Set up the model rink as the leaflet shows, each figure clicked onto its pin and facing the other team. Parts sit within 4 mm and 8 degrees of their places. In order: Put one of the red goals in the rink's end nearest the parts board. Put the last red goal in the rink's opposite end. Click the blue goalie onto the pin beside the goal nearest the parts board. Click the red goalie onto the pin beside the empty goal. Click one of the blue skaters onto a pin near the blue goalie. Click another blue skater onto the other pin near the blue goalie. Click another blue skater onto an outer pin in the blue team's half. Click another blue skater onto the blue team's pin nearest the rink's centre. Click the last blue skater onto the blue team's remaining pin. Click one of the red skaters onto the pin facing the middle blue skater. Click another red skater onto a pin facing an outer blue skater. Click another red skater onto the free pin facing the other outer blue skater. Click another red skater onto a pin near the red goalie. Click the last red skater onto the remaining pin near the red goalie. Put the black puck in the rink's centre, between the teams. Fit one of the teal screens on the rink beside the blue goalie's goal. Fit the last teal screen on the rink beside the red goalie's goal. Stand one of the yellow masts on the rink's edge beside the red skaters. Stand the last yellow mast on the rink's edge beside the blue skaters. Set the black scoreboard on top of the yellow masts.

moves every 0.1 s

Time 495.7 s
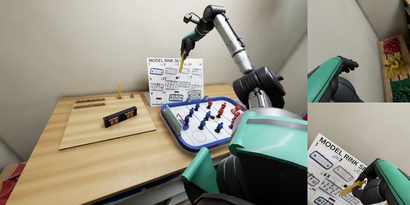C534 R548533418498600505468495595000t515537624i516559625m507545563r489543555l478542551e580531327 L376552186499600500572500431096t515512623i521394624m504394625r487393622l472396602e433560123 E454529

R558505499
R558508499
R557512499
R556516499
R554521499
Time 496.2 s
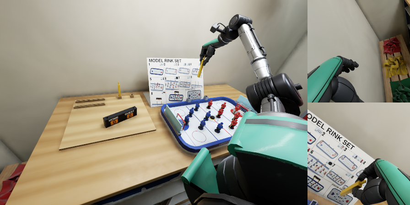C534 R578539418497600505468495595000t515537624i516559625m507545563r489543555l478542551e589533322 L376552186499600500572500431096t515512623i521394624m504394625r487393622l472396602e433560123 E454529

R552526500
R546533500
R539540499
R529544499
R520543499
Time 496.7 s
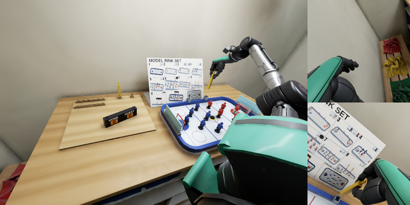C534 R597558418498600505468495595000t515537624i516559625m507545563r489543556l478542551e595536316 L376552186499600500572500431096t515512623i521394624m504394625r487393622l472396602e433560123 E454529

R510536500
R504527500
R500514500
hold
hold
R500499500
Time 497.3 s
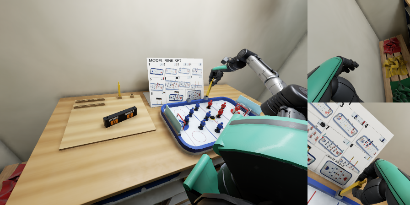C534 R599568418498600505469495595000t515537624i516559625m507545563r489543556l478542551e598537313 L376552186499600500572500431096t515512623i521394624m504394625r487393622l472396602e433560123 E454529

R500500500
R501502499502500501500e504505496
R501503498504500502500
R501504498
R500504499
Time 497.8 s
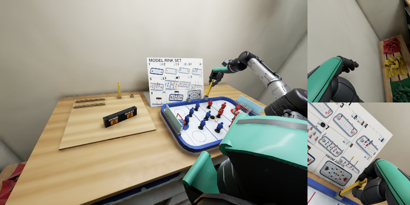C534 R599569418496600508469491595000t515537624i516559625m507545563r489543556l478542551e600538311 L376551186499600500572500431096t515512623i521394624m504394625r487393622l472396602e433560123 E454529

R500504500
R500504500
R500506500
R500509499
R500511499t502512496
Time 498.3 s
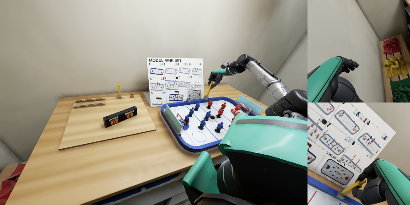C534 R599573418496600508469491595000t515537624i516559625m507545563r489543556l478542551e600539310 L376551186499600500572500431096t515512623i521394624m504394625r487393622l472396602e433560123 E454529

R501511500
R500509500
R500505500
R500502500
hold
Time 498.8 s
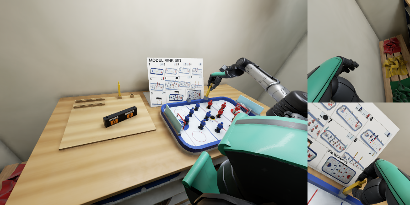C534 R600576418496600508469491595000t515537624i516559625m507545563r489543556l478542551e601539309 L376551186499600500572500431096t515512623i521394624m504394625r487393622l472396602e433560123 E454529

hold
Rt501509497i501490497
R500499500t500503499i500497499
Rt500499500i500501500
Rt500499500i500501500
Rt500498500i500502500
Rt500498500i500502500
Rt500493500i499506500m500500502r500499501l500499501
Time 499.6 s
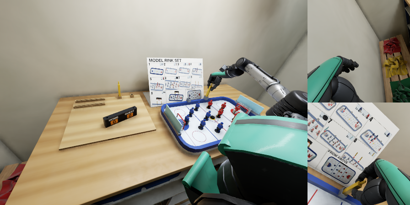C534 R600576418496600508469491595004t515534624i516561625m507545563r489543556l478542551e601539309 L376551186499600500572500431096t515512623i521394624m504394625r487393622l472396602e433560123 E454529

R499498500t500491500i499507500m500501504r500499502
R499489500t500493500m500499505r500498506l501498505
R497479500m499498507r500499504l501499503
R487469499r500498507l501499506
R474465499r500499505
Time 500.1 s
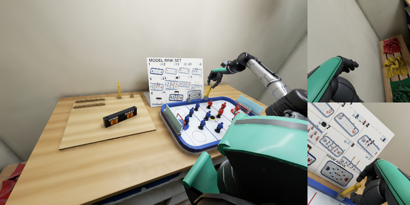C534 R597568418496600508469491595015t515526624i515569625m506544571r490541561l478540555e600538310 L376551186499600500572500431096t515512623i521394624m504394625r487393622l472396602e433560123 E454529

R461467499m500500502l501499504
R451473498m500500502r500500502
R444480498m500500502
R442485498m500500502
R442489498499500500500
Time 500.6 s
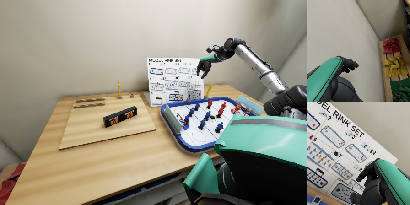C534 R573556417496600508469491595015t515526624i515569626m506543573r490540566l479539559e598536312 L376551186499600500572500431096t515512623i521394624m504394625r487393622l472396602e433560123 E454529

R442491498
R441494499
R440496499
R440497498
R441498497499499499500
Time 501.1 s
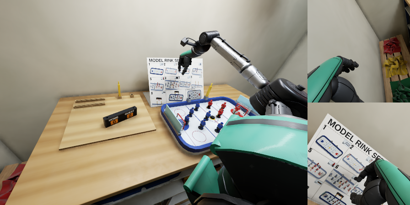C534 R543552415496600507469492595015t515526624i515569626m506543574r490540566l479539559e591535319 L376551186499600500572500431096t515512623i521394624m504394625r487393622l472396602e433560123 E454529

R441499498
R441499498
R441500498e473495519
R441501498e470495518
R441501498e468493517
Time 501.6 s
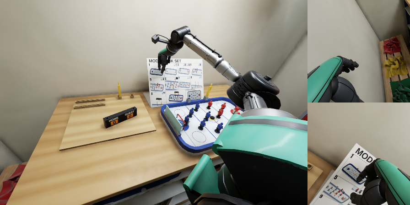C534 R513553414497600506468493595015t515526624i515569626m506543574r490540566l479539559e577535329 L376552187499600500572501431096t515512623i521394624m504394625r487393622l472396602e433560123 E454529

R441505497499500500500e464498516
R441504498e460497516
R441508498e458498514
R442509498e458498511
R442511497e457499508
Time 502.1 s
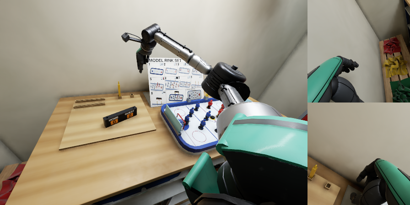C534 R483555413498600505468495595015t515526624i515569625m506543574r490540566l479539559e557532336 L376551186499600500572500431096t515512623i521394624m504394625r487393622l472396602e433560123 E454529

R444515498500500500500
R446520498
R454527498
R464531498
R479529499
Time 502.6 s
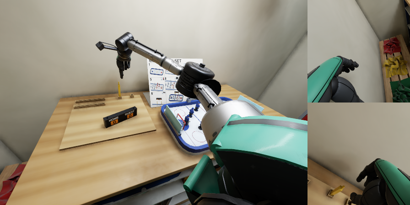C534 R458567411498600504468495595015t515526624i515569625m506543574r490540566l479539559e536535338 L376552187499600500572500431096t515512623i521394624m504394625r487393622l472396602e433560123 E454529

R490524500
R498513500500500500500
R499505500
hold
hold
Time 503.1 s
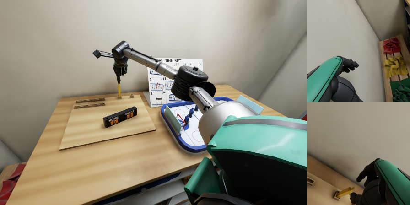C534 R455574411498600504468495595015t515526624i515569625m506543574r490540566l479539559e534538338 L376552187499600500572500431096t515512623i521394624m504394625r487393622l472396602e433560123 E454529

R501513499500499500500
R501526499
R501529500500499500500e505508500
R500521501
R500510500
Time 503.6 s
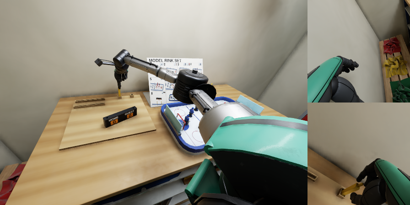C534 R455583411498600504467495594015t515526624i515569625m506543574r490540566l479539559e535540338 L376552186499600500572500431096t515512623i521394624m504394625r487393622l472396602e433560123 E454529

hold
hold
hold
R500501500500501500500t500503500i500497500
R500501501t500505500i500494500
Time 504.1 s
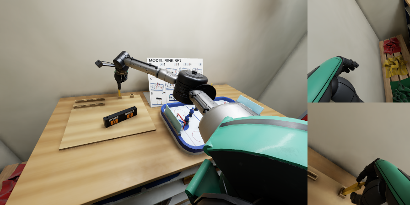C534 R455584411498600504468495594013t515527624i515568626m506543574r490540566l479539559e535541338 L376551186499600500572500431096t515512623i521394624m504394625r487393622l472396602e433560123 E454529

R500501500500501500500
Rt500504500i500494500
Rt500504500i501494500
Rt500504500i501494500
Rt500504500i501494500
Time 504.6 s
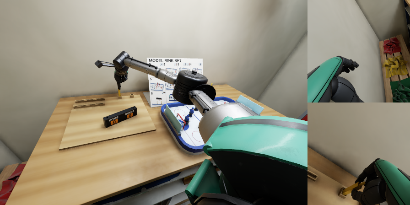C534 R455585411498600505468495595003t515533624i516559626m506543574r490540566l479539559e535541338 L376552186499600500572500431096t515512623i521394624m504394625r487393622l472396602e433560123 E454529

Rt500504500i501494500
R500498500t500502499i500496499
R500496500t501507498i501492497m500500498r500500499l500501499
R500489500t501513496i502488495m500500497r500500497l501500497
R501479500t501514495i502488495m500500497
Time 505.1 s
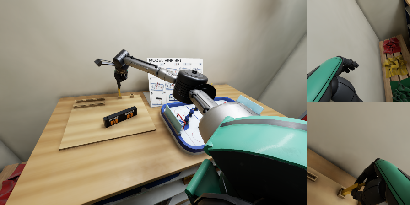C534 R455582411498600505468495595001t515534624i516556626m506543572r490540564l479539557e535540338 L376552186499600500572500431096t515512623i521394624m504394625r487393622l472396602e433560123 E454529

R502465500t501515495i502487495m500500497r500500497l501501497
R503454500m500500497r500500497l501500497
R506446500m500500497l500500498
R511444499t502513496m500500497r500500497l500500498
R520446499e509478499
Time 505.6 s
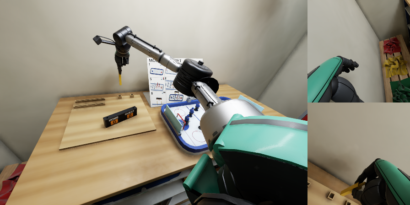C534 R458557411498600505468495595000t515535624i516556625m506544568r490540560l479540554e535533337 L376552186499600500572500431096t515512623i521394624m504394625r487393622l472396602e433560123 E454529

R529452498m500500497r500501497l500501498e519481499
R543468498e534491500
R553486497m500500497r500501498l500501498e546501499
R559497498
R560499497
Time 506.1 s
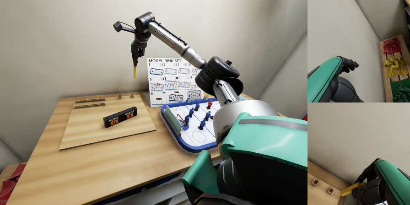C534 R482547410498600505468494595000t515535624i516556625m506544564r490541557l478541551e553529337 L376552187499600500572500431096t515512623i521394624m504394625r487393622l472396602e433560123 E454529

R560501496m500501498r500501499l500501499
R559499496
R559500497
R559500497r500502499
R559501497
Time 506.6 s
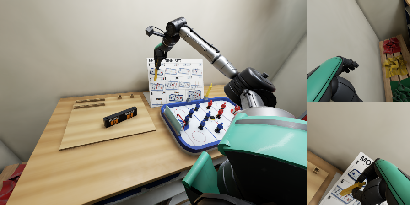C534 R513547409498600505468494595001t515535624i516556625m506545563r490543556l478542551e576533330 L376552187500600500572500431096t515512623i521394624m504394625r487393622l472396602e433560123 E454529

R559501497
R559503497
R559505496500501500500
R558507496
R558510496e526506476
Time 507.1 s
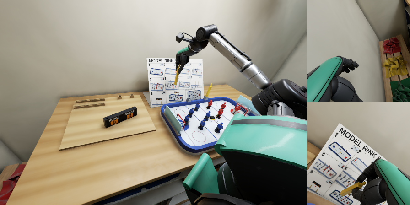C534 R542549407497600506469494595001t515535624i516556625m506545563r490543556l478542550e593536318 L376552187499600500572500431096t515512623i521394624m504394625r487393622l472396602e433560123 E454529

R556516497e522508477
R553522497e520509477
R544529498
R534533498
R520531499
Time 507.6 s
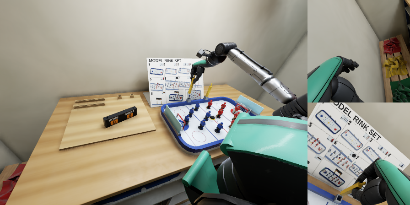C534 R565563406497600505469494595001t515535624i516556625m506545563r490543556l478542550e603539306 L376552187499600500572500431096t515512623i521394624m504394625r487393622l472396602e433560123 E454529

R509525499
R502514499
hold
R500500500
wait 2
R500501501
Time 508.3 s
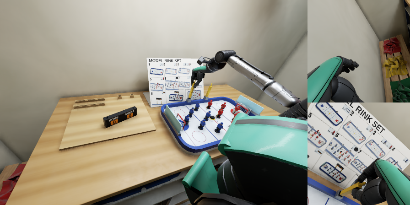C534 R566568406497600505469494595001t515535624i516556625m506545563r490543556l478542550e605539304 L376552187499600500572500431096t515512623i521394624m504394625r487393622l472396602e433560123 E454529

R500503501499500500500
R500504501
R500504500
R500504500
R500504500
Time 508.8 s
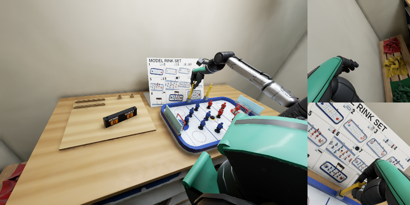C534 R566570406497600504469495595001t515535624i516556625m506545563r490543556l478542550e604539304 L376552186499600500572500431096t515512623i521394624m504394625r487393622l472396602e433560123 E454529

R500506500
R500508500
R500511499
R500511499
R500509500
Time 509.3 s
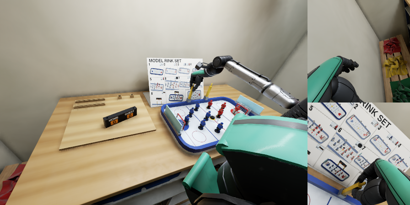C534 R566574406498600504469495595001t515535624i516556625m506545563r490543556l478542550e605539303 L376552186499600500572500431096t515512623i521394624m504394625r487393622l472396602e433560123 E454529

R500505500
R500502500
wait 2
Rt501507498i501494498
R500499500t500501500i500499500
Rt500499500i500501500
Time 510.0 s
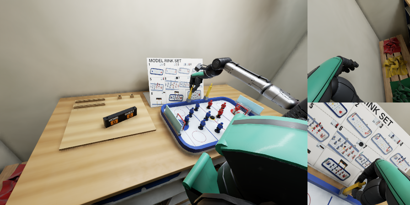C534 R566576406497600504469495595002t515534624i516557626m506545563r490543556l478542550e605539303 L376552187499600500572500431096t515512623i521394624m504394625r487393622l472396602e433560123 E454529

Rt500498500i500501500
Rt500498500i500502500
Rt500497500i499503500
Rt500492500i499510500m500499504r500498504l500499503
R500498500t500488500i499514500
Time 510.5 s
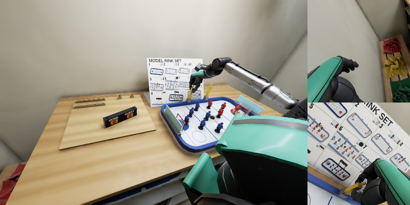C534 R566576406497600504469495595009t515529624i515562626m506544563r490543556l478541551e605539303 L376552187499600500572500431096t515512623i521394624m504394625r487393622l472396602e433560123 E454529

R500490500t501491500m500499508r500498507l501498506
R498483499r500500504l501499503
R483485493500498500500t500499500m500500506r500500504
R467492485500496500500m500500502l500500502
R455498480500495499500m500500502r499500502e500502500
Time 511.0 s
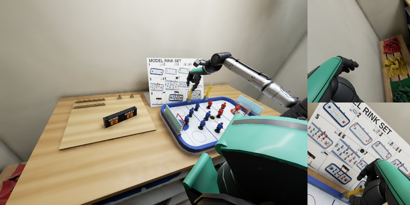C534 R560570403497600504466495594023t515521624i515573626m507543572r490541563l479540556e605539303 L376552187499600500572500431096t515512623i521394624m504394625r487393622l472396602e433560123 E454529

R451500478499495499500m500500502r500500502e498502503
R448500477499494500500l500500502e495501508
R449501477499494500500r500499501
R449500477499494500500r500499501
R449500477499494500500
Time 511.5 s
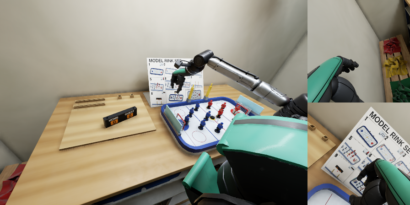C534 R535571392498600503457496590023t515521625i515573626m507543574r490540566l478540559e603539307 L376552187499600500572500431096t515512623i521394624m504394625r487393622l472396602e433560123 E454529

R449499477499495500500
R449500477499495500500
R449501477499494500500
R450501477500494500500
R450502477500494500500
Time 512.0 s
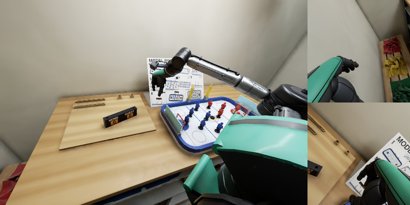C534 R509571380499600502449497586023t515521625i515573626m507543574r490540566l478540559e595537316 L376552187499600500572500431096t515512623i521394624m504394625r487393622l472396602e433560123 E454529

R450504477499494500500
R449507478499494500500
R450510478499494500500
R451514478500495500500
R454518478500495500500e470501519
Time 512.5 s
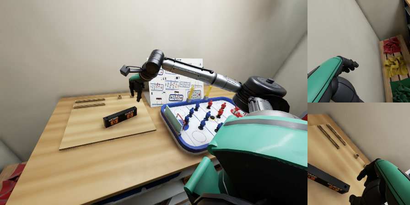C534 R484575368499600501441499580023t515521625i515573626m507543574r490540566l478540559e581537327 L376552187499600500572500431096t515512623i521394624m504394625r487393622l472396602e433560123 E454529

R461525481500496500500e471500516
R469528486500496500500
R481528492
R492523496
R499513499
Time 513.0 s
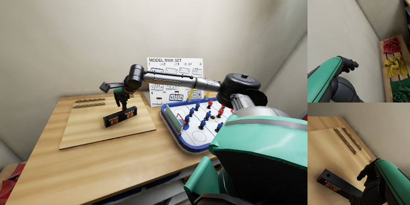C534 R470588361500600501436499577023t515521625i515573626m507543574r490540566l478540559e572538332 L376551186499600500572500431096t515512623i521394624m504394625r487393622l472396602e433560123 E454529

R500504499
hold
R500500500
hold
hold
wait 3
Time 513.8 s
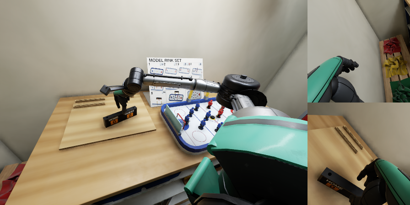C534 R470589361499600501436499577023t515521625i515573626m507543574r490540566l478540559e571539332 L376551186499600500572500431096t515512623i521394624m504394625r487393622l472396602e433560123 E454529

R500509501
R500518501499499500500
R500520500
R500515500
R500508499
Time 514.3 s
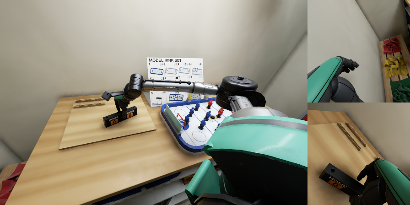C534 R470596362500600500436500577023t515521625i515573626m507543574r490540566l478540559e571540332 L376551186499600500572500431096t515512623i521394624m504394625r487393622l472396602e433560123 E454529

hold
hold
hold
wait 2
R500500500501501500500t500505500i500493500
R500501500
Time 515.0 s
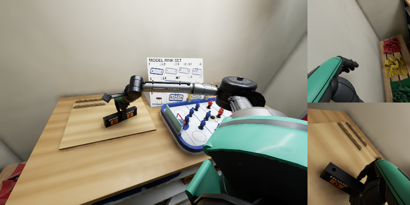C534 R470596362499600501436499577021t515521625i515572626m507543574r490540566l478540559e571540332 L376551186499600500572500431096t515512623i521394624m504394625r487393622l472396602e433560123 E454529

R500501500t500505500i500492500
Rt500505500i500492500
Rt500504500i501493500
Rt500505500i501492500
Rt500501500i501496499
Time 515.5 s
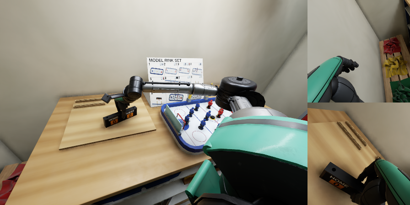C534 R470597362499600501437499577010t515528625i515562627m507543574r490540566l478540559e571540332 L376551186499600500572500431096t515512623i521394624m504394625r487393622l472396602e433560123 E454529

Rt500506498i501492497m500500499r500500499
Rt501511497i502488496m500500497r500500497l501500498
Rt501514496i502487496
R500498500i502488496m500500497r500500497l501501497
R500495500t501514497i502487496m500500497r500500497
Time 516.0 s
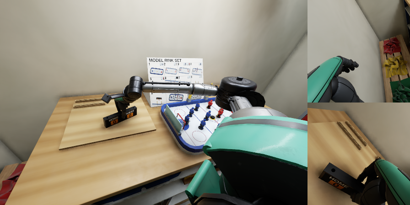C534 R470597362500600501436499577009t515528624i516560626m507543571r490540563l479540557e571540332 L376551186499600500572500431096t515512623i521394624m504394625r487393622l472396602e433560123 E454529

R500487500m500500497r500500497l500500498
R502479500m500500497r500500497l500500498
R504466502
R508455504500501500500m500500497r500501497l500501498
R514448507500502500500
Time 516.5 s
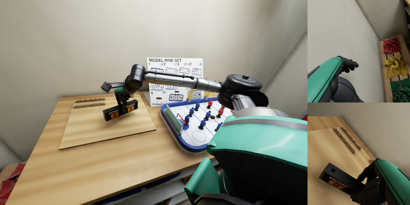C534 R471584362499600501437499577008t515528625i516560626m507544567r490540559l479541554e573538331 L376551186499600500572500431096t515512623i521394624m504394625r487393622l472396602e433560123 E454529

R521447509500502500500t502513496m500500497l500501498
R529450513500502500500m500500497r499501498l500501498
R535456516500503500500
R542463518499504500500
R546469520499504500500m500501499r500502499
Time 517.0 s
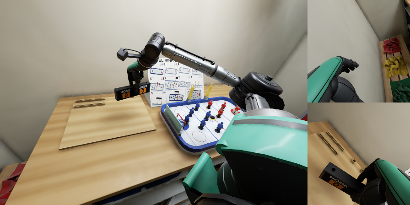C534 R487560369499600501441498580008t516529624i516560626m507544563r490541556l478542551e582535327 L376551186499600500572500431096t515512623i521394624m504394625r487393622l472396602e433560123 E454529

R549475522500504499500
R551481522500504499500
R553486523500505500500
R553489523500505500500
R554493524500505500500
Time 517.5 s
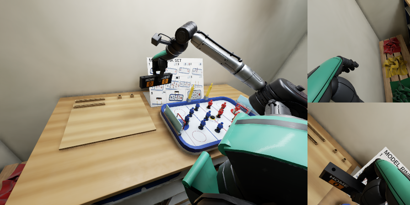C534 R513551381499600501447499585009t516529624i516560626m507545563r490543556l478542551e593536318 L376551186499600500572500431096t515512623i521394624m504394625r487393622l472396602e433560123 E454529

R554496524500505500500e516506486
R554498524500505499500
R554499523500504499500
R554500523500504499500
R554500523500505500500
